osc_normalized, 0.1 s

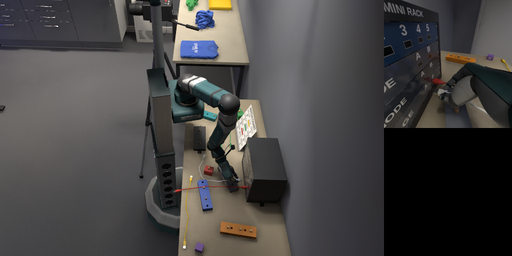R 260 -389 62, 61 -19 -77, -31 -95 -1, 1, tips 15 34 123, 16 57 125, 7 45 63. Base. Camera -210 -1198 1423, 17 67 -73, 97 -23 2

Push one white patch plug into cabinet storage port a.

[0.012, 0.000, -0.020, -0.001, -0.056, -0.035, 0.99, 0.000, 0.000, 0.000, 0.000, 0.000, 0.000, 0.000, 0.000, 0.000, 0.000, 0.000, 0.000]
